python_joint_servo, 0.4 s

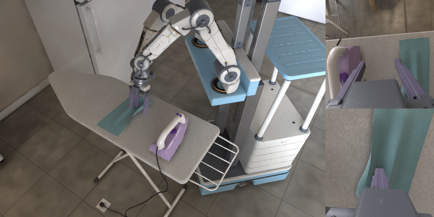R joints -26 48 102 15 19 -37, 713 50 911, 14 16 -98, 76 -65 0, 0. L joints 0 21 113 -23 36 64, 714 237 1075, 21 23 -95, 71 -70 -1, 67. Torso joints 793. Camera 731 1100 2035, -10 -66 -75, -98 19 -3
right.servo_j([-0.456, 0.846, 1.781, 0.265, 0.324, -0.648])
right.gripper.move(0.000)
left.servo_j([-0.007, 0.370, 1.979, -0.401, 0.620, 1.109])
left.gripper.move(0.067)
torso.move(0.793)

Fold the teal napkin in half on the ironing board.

right.servo_j([-0.524, 0.868, 1.812, 0.274, 0.261, -0.595])
left.servo_j([0.270, 0.175, 2.144, -0.068, 0.753, 0.539])
left.gripper.move(0.070)
